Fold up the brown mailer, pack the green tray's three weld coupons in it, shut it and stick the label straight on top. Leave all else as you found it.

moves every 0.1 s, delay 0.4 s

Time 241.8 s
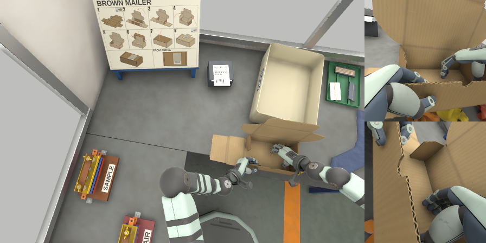C571 R604746294500600501449499586058t513505604i517575605m503576605r490576602e662668227 L577739281586550492494494400005t513466602i518448603m503447604r489447602e491663259

L470494502500500504500i499498500m500498500r500497500
L471493502501500504500m501500500
L476493501t500507502i500498501m500499501r500498500
L486496501500500501500t500510502i501498501m500498501
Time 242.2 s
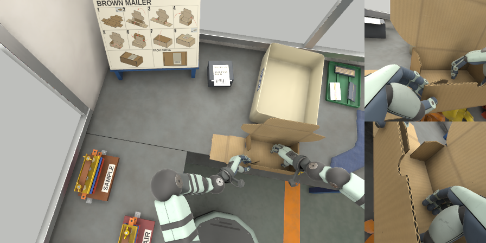C571 R604746294500600501449499586058t513505604i517575605m503576605r490576602e662668227 L566738283585552493495494400010t513467602i518445604m503445604r490444602e483659256

Lt500510502m500498501
Lt500507502i500499501
hold
Lt500503501
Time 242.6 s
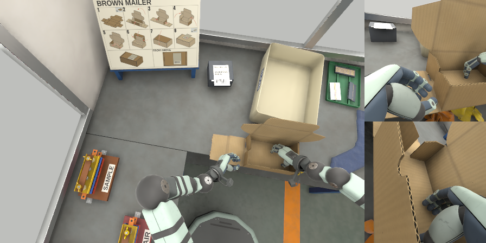C571 R604746294500600501449499586058t513505604i517575605m503576605r490576602e662668227 L555735284583555493496495400016t513472603i517443604m503443604r489442602e476654252

L500500499t500501500
R501504497 L491501491502497500500t500504500i500497500m500496501r500496500
R500500499 L478504480505492499500t500507500i500493500m500492501r500493500
R502498502 L470506474507489497500t500510500i500490500m500490500r500490500
R506498506m500499501r500499500 L469506473507489497500t500511500i500489500m500489500r500489500
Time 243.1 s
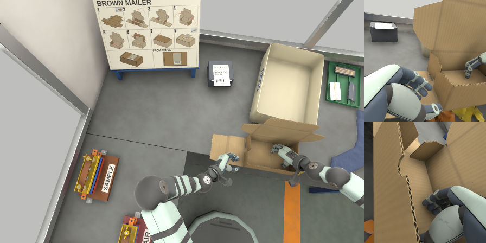C571 R604746294500600501449499586058t513505604i517575605m503576605r490576602e662668227 L556735284583556493495494400025t513479605i517442605m503442605r489441602e476654252

R507501506500501500500t500499500m500500501r500500499 L469506473507489498500t500510500i500490500m500490500r500490500
R504504503r500501500 L471507473507489498500t500507500
R501505497t500499500m500501500r500501500 L480505481505492499500
R500504493499499499500 L491502492
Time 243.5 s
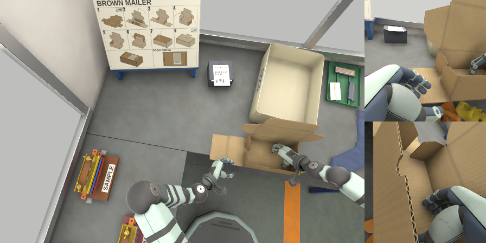C571 R605746294500600500449500586059t513504604i517575605m503576605r490576602e662668227 L546737276584554507507502400041t513487605i517433606m503433605r489433602e464665246

R499504490t500499500
R497504489499498500500
R497504489499497500500i501500500m501499501
R498504490499497500500t502498500
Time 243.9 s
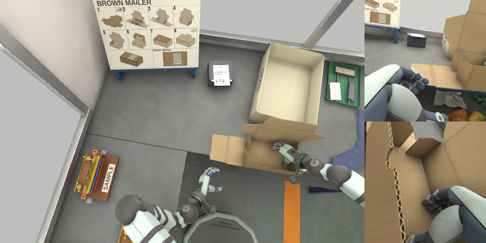C571 R606746296500600501450499586059t512504604i517575605m503575605r490577602e662668227 L535739268583551523521509403058t512495605i517425606m503425606r489425602e457677240

R499505493
R500507497498501500500e499508501
R501508498m502497500e498508502
Rt503499501m502498501
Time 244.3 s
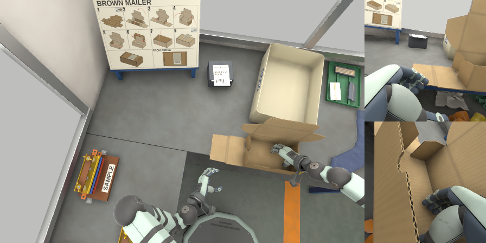C571 R605746293500600502447499585060t511504604i518576605m503578605r490577602e663667226 L535739268583551523521509403058t512496605i517425606m503425606r489425602e457677239

Rm501498501
L501500500
R501508495t502501500
hold
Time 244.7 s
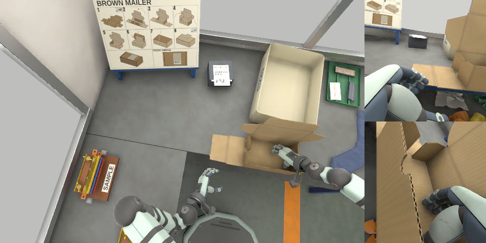C571 R605746293499600501448499585062t512502604i518576605m504576605r490577602e663669226 L535739268583551523521509403058t512496605i517425606m503425606r489425602e457677240

L501504501499498499500e500506499
R500510497 L502519506496493496500e504522500
R500511499m500498501 L502532510492489494500e511531503
Rt503502500 L503535512491488493500e514532503
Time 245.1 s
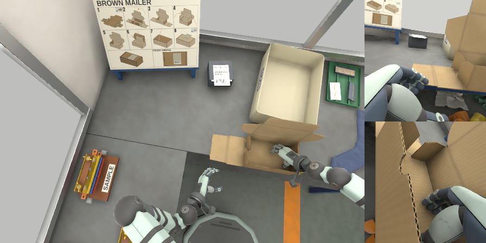C571 R605746293500600501448499585062t512502605i518576605m504576605r490577602e663669226 L536740268583551523521509403058t512496605i517425606m503425606r489425602e457677240

Rt503504500 L505529513493489494500e513525504
Rt503505500 L508518516498493497500
R501511497498501499500t502506501i499502500m499501502 L510508519502498500500
Rt502506501m499502502 L511502520503499502500
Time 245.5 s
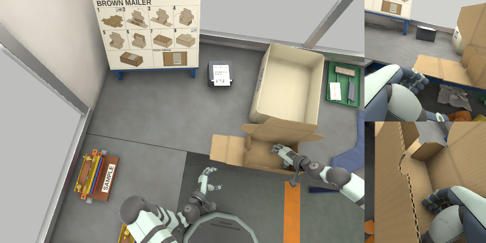C571 R604746294499600502447498585062t512500604i518574605m504574605r490577602e662669227 L536751272584547529534498406058t513496605i517425606m503425606r489425602e460688240

Rt502507501 L510496518504499502500
Rm499503502 L508487511504500501500
Rt502508501m499504502 L505479505505501503500
Rm499505502 L504478502507505507500
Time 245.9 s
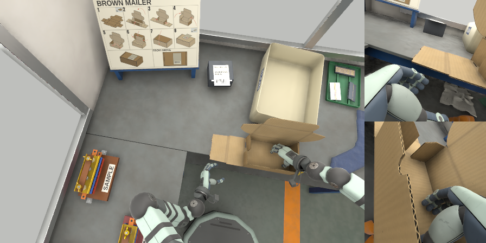C571 R604746294499600502448498585062t513500604i517576605m504573605r490577602e662669227 L541755281582545535540498408058t513496605i517425606m503425606r489425602e466693244

R502511496 L504480501508510511500
Rt502507500i501500500m499505501 L503481502508511512500i501501500
Rm499506501 L503481502508511512500
Rm500506501 L503482502508511513500
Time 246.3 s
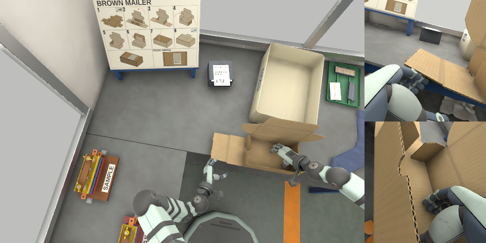C571 R604746294500600502448498585060t513502605i517576605m503573605r490577602e662669227 L542748283581548535535509407058t513496605i517425605m503425606r489425602e466689245

L504482503509512513500
L505483503509512511500
Rt501505500 L506484502508513511500i500499500
L508485502508513510500
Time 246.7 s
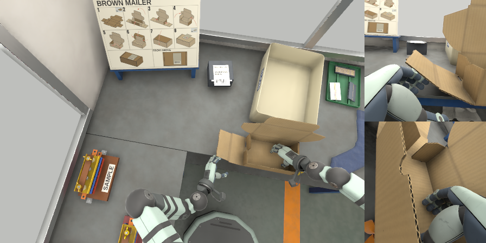C571 R604746294500600501448499585059t513504604i518576605m503575605r490577602e662669227 L543740283576559529516526405058t512496605i518427606m503425606r489425602e463680245

R501511497m500506502 L509486502509513509500
L510487502509514509500i501498500e499483499
Rt501504501 L510486503509514509500
L510486503508514509500i501498499
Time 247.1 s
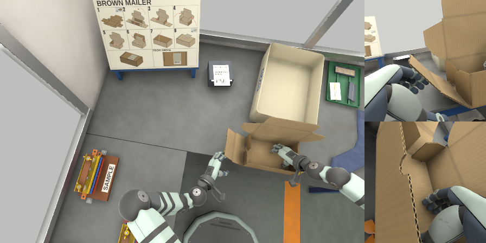C571 R604746294500600501448499585059t513504604i518576605m503575605r490577602e662669227 L546734284571566524496538408058t512496605i517427606m503425606r489425602e461670244

L510488503508514509500
Rm500507501 L512491504509514508500
Rt500504500 L515494504509515507500
Rm500508501 L516496505508515507500
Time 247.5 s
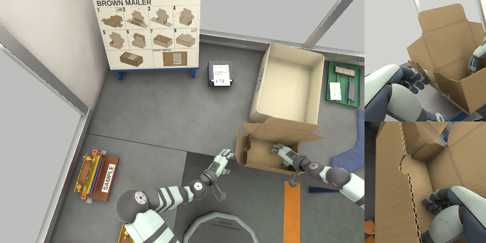C571 R604746294500600502448498586059t513504605i518576605m503575605r490577602e662669227 L549728285567572519472548417058t512496605i518426605m503425606r489425602e462662244

L516497505508515506500
L517496505509515506500
L517497505508515506500i500498501
Rt500503500 L516500505506516506500
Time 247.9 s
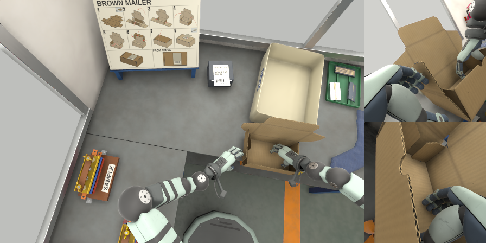C571 R604746294500600501448499586059t513504605i518576605m503575605r490577602e662669227 L555726286562577514449553432058t512496605i518426605m503425606r489425602e467656247

Rm500508501 L516503505505517506500
L517504506505517506500i500497500
Rm500509501 L518505506504516507500i500496500
L515507505503515509500
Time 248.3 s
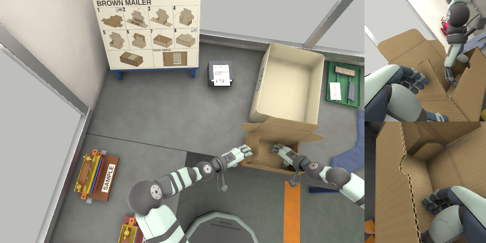C571 R604746294500600502448499586059t513504604i518576605m503575605r490577602e662669227 L562725288557581510431555453058t512496605i518427606m503425606r489425602e474652251

L512509505503514511500
L510510505502514512500
Rt499502500 L508510505502513513500t500498500m500501500r500502500
Rt499502501m500509501 L506511505503512514500i500503500
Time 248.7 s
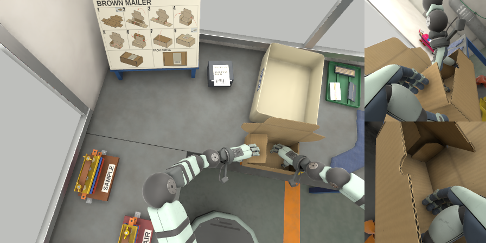C571 R604746294500600502448499586059t513504604i518576605m503575605r490577602e662669227 L568727290550587502416549475059t512496605i517424606m503425606r489425602e485651255

L505511506504512514500t500496500m500504500r500504500
L504511505504511514500t500496500i500503500m500504500r500504500
Rt499501500 L502512504504510514500t500496500i500504500m500505500r500505500
L501512503504510515500t500496500i500507500m500500501r500505500
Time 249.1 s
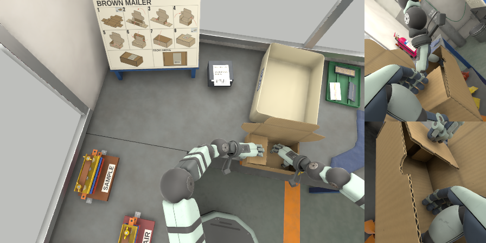C571 R604746294500600501448499586059t513504604i518576605m503575605r490577602e662669227 L571732292532595497405532495057t513495605i518424606m503427605r489426602e496648258

L500511502503508515500t500496500i500503500m500499501
L500507502501504509500i500504500m500499500
Rt499501500m500506501 Lt500496500i500502500m500503500r500502500
Rm499505501 L499501500500500500500t500495499i500503499m500503499
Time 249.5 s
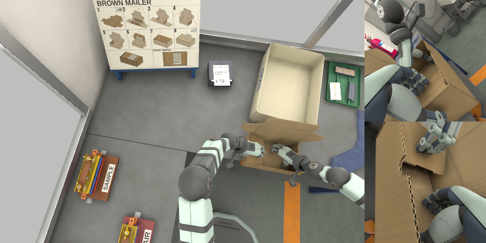C571 R604746294500600501448499586061t513504605i518576605m503578605r490577602e662668227 L571737294509600500401509514048t513490605i517430606m503429605r489432602e508647258

L499501500t500494499i500504499m500504499r500503500
Rm500504502 Lt500495499i500505499m500505499r500504500
Lt500495500i500505500r500502500
Rt499500500 Lm500504500
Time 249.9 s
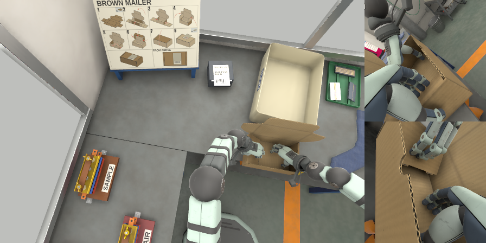C571 R604746294500600501448499586061t513504605i518576605m503578605r490577602e662669227 L571738294504600500401504517043t513486604i518431605m503430605r489434602e513646258

Rm500504501 Lt500494499r500501500
L500501500500500501500i500504500m500503500
Rm500503501 L501505501501500506500t500495499
L503509502502501512500m500503500
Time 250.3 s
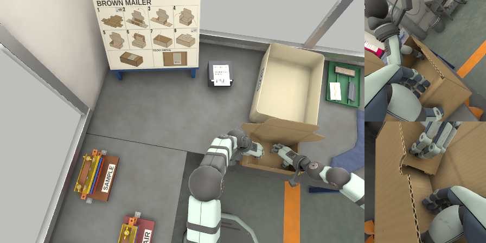C571 R604746294499600502448498586061t513503604i518576605m503577606r490577602e662669227 L571738294504600501401504516038t513484604i518434605m503433605r489436602e512646258

L504512503502501516500t501492499i500504500m500503500r500501500
Rt499501500m500503501 L504514503502500516500t501491499i500504500r500502500
L502510501502500510500t501488498i500505499m500503500
Lt500486497i500505499m500504499r500502500
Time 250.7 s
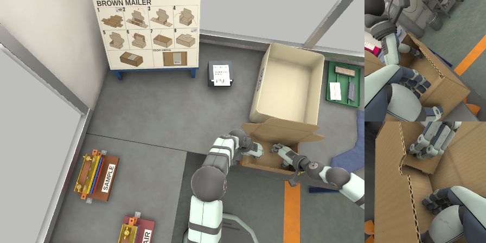C571 R604746294499600502448498586061t513503604i518576605m503577605r490577602e662669227 L571739295495600502402495517034t513483604i518436605m503436605r489437602e517645258

Rm500502501 L500502500t500485497i500505499m500504499r500502500
L500502500t501485496i500505499m500504499
Rt499502500 Lt501485496i500506499r500502500
L501501500t501484496i500506499m500503500r500502500
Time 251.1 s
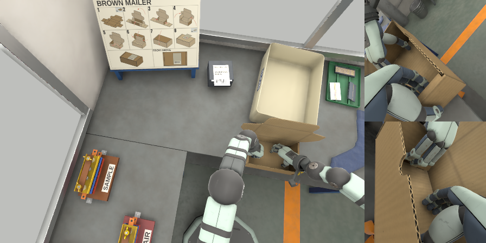C571 R604746294499600502448498586061t513503604i518576605m503577605r490577602e662669227 L571743296480598504404479517029t513481604i518440605m503439605r489439602e525645256

Lt501483496i499507499m500504500r500502499
Rt499502501 L501501500t501482495i499508498m500505499r500503499
Rm500501502 L500501500t501481494i499509498m500506498
L499501500499500498500t501480494
Rm501501501 L498500501499500496500t501479493i500510498m500507498
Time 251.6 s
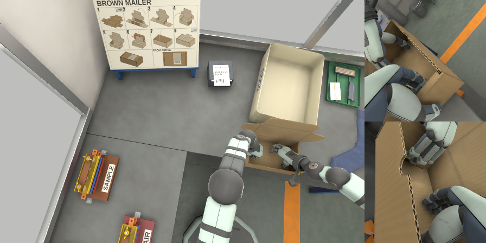C571 R604746294499600502448498586061t513503604i518576605m503577605r490577602e662669227 L570743296480598504404480517025t513478604i518442605m503441605r490442602e525645256

L498500501499500494500t502478492i500511497
Rm501501501 L498500501499500492500t502478492i500513497m500508498r500502500
L498500501498500492500t501478492i500513496m500508498r500503500
L499500500499500494500t501478492i500514496m501508498
